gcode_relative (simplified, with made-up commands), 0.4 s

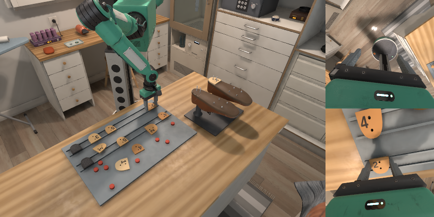R 199 -495 30, 0 0 -100, -66 -75 0, 56. L 416 184 371, 0 0 -100, 0 -100 0, 110. Base. Camera 376 -1391 797, -9 75 -65, 99 12 0

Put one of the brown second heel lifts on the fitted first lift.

T1 G91 G1 X15.8 Y6.9 Z32.8 A0.0 B0.0 C0.0 S45.7
